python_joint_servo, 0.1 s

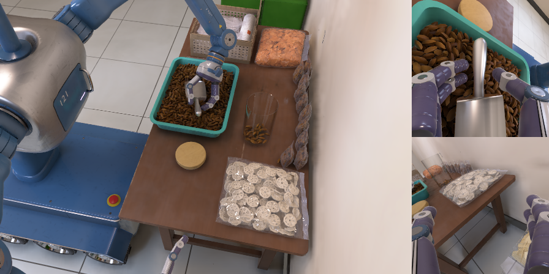R joints 124 53 91 63 -58 -46, 586 -320 506, 59 77 -23, 73 -63 -26, 126, tips 0 -75 146, 12 74 147, -12 74 147. L joints 128 32 94 -157 65 164, 464 221 485, -23 -76 -61, -86 -14 49, 35, tips 0 26 145, 12 -25 146, -12 -27 147. Torso joints 279. Camera 645 -551 1344, -12 59 -80, 98 20 0
right.servo_j([2.167, 0.929, 1.595, 1.101, -1.016, -0.794])
right.gripper.move(0.126)
right.move_thumb(0.000, -0.075, 0.146)
right.move_index(0.012, 0.074, 0.147)
right.move_middle(-0.012, 0.074, 0.147)
left.servo_j([2.235, 0.558, 1.646, -2.743, 1.140, 2.870])
left.gripper.move(0.035)
left.move_thumb(0.000, 0.026, 0.145)
left.move_index(0.012, -0.025, 0.146)
left.move_middle(-0.012, -0.027, 0.147)
torso.move(0.279)

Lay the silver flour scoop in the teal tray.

left.servo_j([2.253, 0.589, 1.662, -2.737, 1.126, 2.862])
left.gripper.move(0.046)
left.move_thumb(0.000, 0.031, 0.145)
left.move_index(0.012, -0.031, 0.146)
left.move_middle(-0.012, -0.032, 0.147)
